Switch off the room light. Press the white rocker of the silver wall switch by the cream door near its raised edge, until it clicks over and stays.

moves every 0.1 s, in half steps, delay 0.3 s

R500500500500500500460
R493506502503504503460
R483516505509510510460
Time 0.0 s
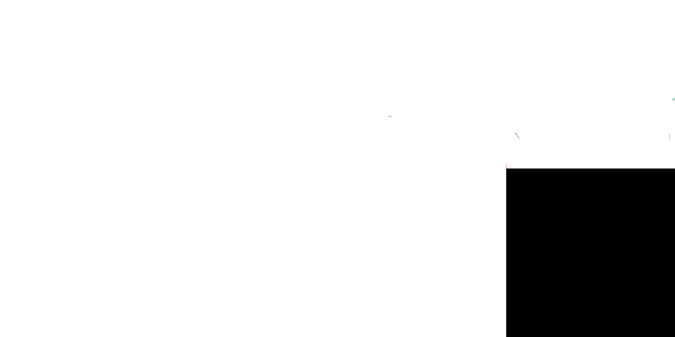C554 R517610343500600500520500598138e603557340

R474528508514516514460
R466538511519520519460
R459544513522522523460
R455548513524526528460
R452552517526528533460
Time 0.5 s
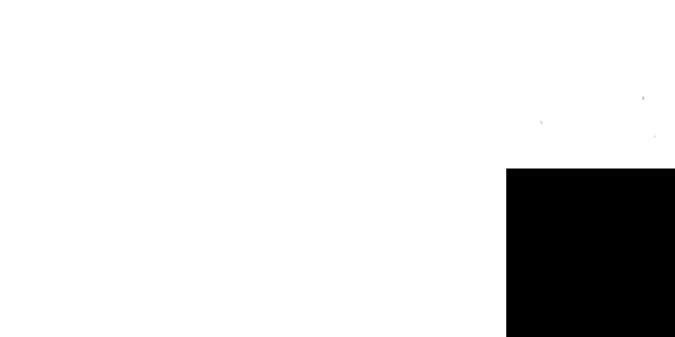C554 R514613344495600506527495596099e604557339

R452552517526528535460
R454550515525526537460
R454550515522524538500
R459546513521520537500
R464542512518518534500
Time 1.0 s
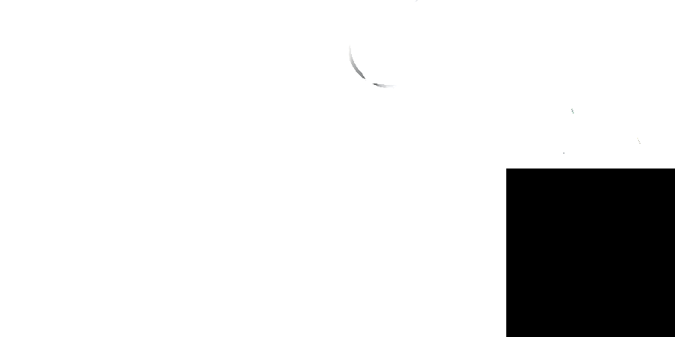C554 R500628349473590535554485582020e606557338

R471534509514514531500
R478524507510510525500
R488514504507506517500
hold
hold
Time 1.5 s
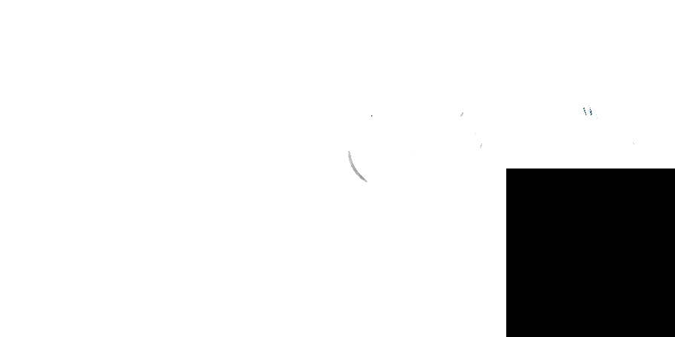C554 R491639353456571555571491569000e601557337

hold
R499500502
R499500504
R495500507
R495500509
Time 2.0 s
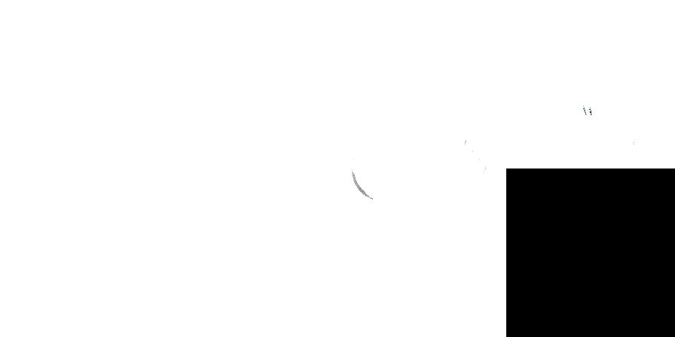C554 R490640353453568557573493568000e599557336

R494502511
R497502509
R495500509
R495500509
R494500511
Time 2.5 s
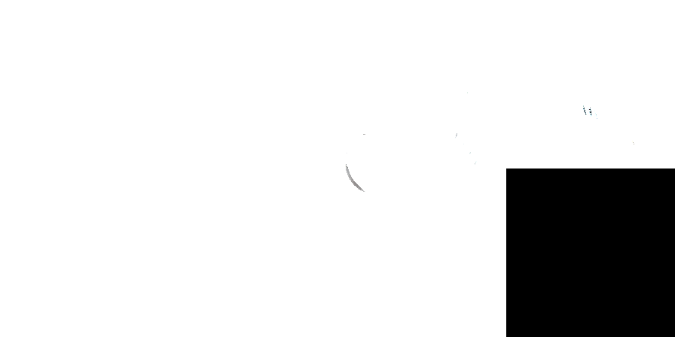C554 R489640355453568557573493568000e599557337

R494500511
R494500511
R492502510
R493500508
R492500510
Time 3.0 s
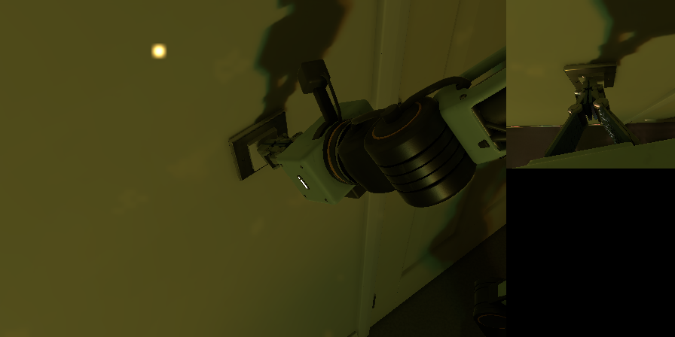C554 R487640358453568557573493568000e598558337

hold
hold
R497502501
hold
hold
hold
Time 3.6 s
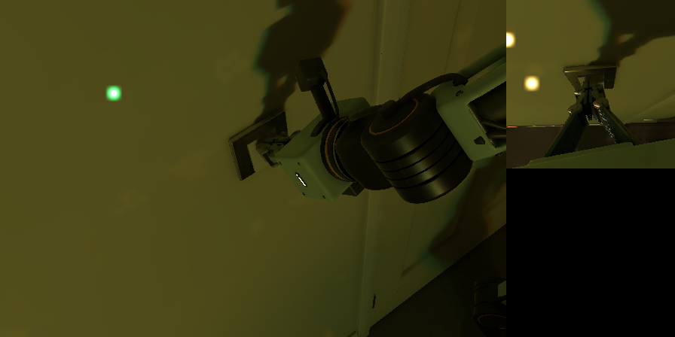C554 R487640358454568557573493568000e598558337

R497500503
hold
R501500496
R511500483
R524500464500500500540
R535500449500500500540
R539500444500500500540
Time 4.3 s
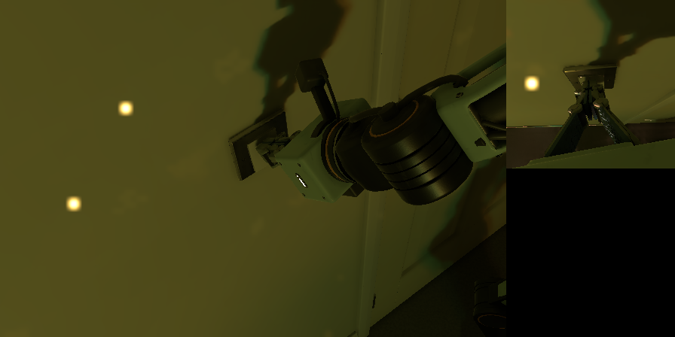C554 R487640358453568557573493568000e598558337

R540500442500500500540
R536500447500500500540
R531500456500500500540
R524502468501502498540
R514502478501502498540
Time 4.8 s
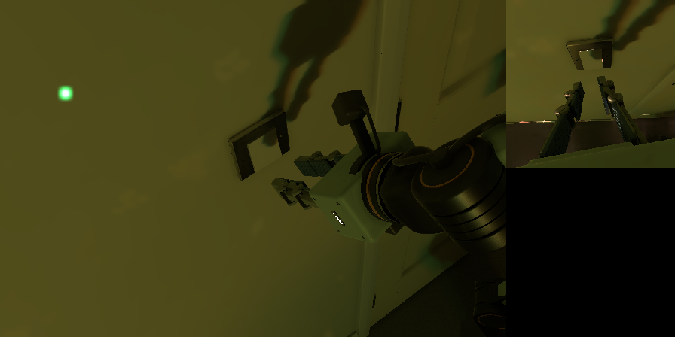C554 R496640345453567557573493568036e603557336

R507500488498500499540
R504500495498500499540
R502500501500500500531
hold
hold
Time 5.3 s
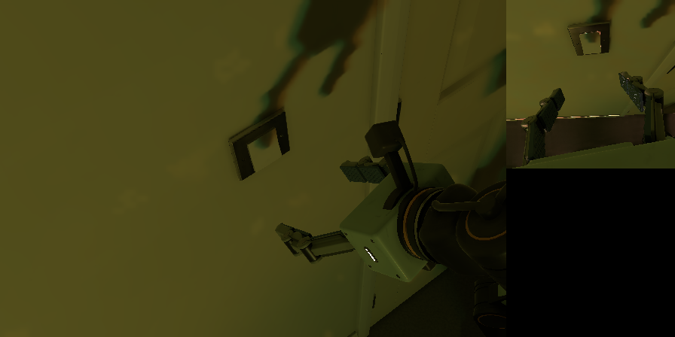C554 R501640337453567557573493568108e604557335

R500500500
hold
hold
hold
hold
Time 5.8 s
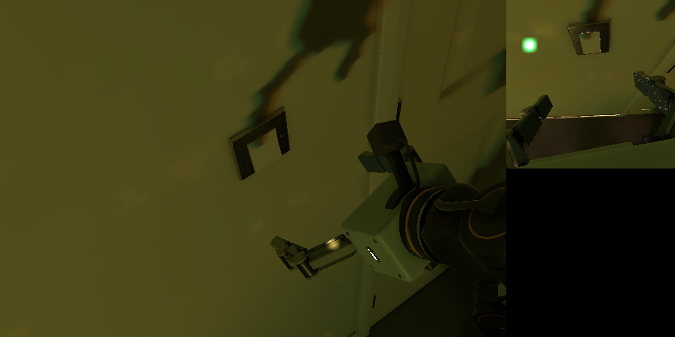C554 R502640337453567557573493568138e605557335

hold
hold
hold
hold
hold
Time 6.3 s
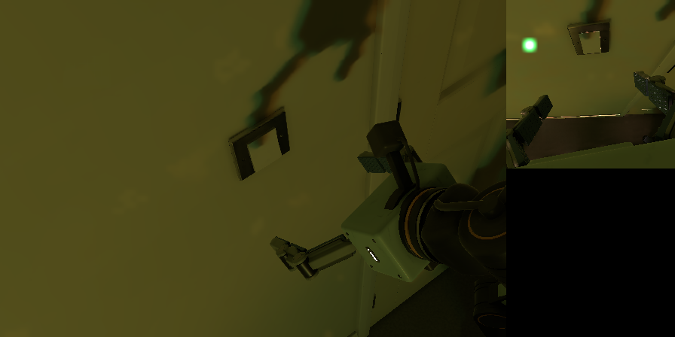C554 R501640337453567557573493568138e604557335

done
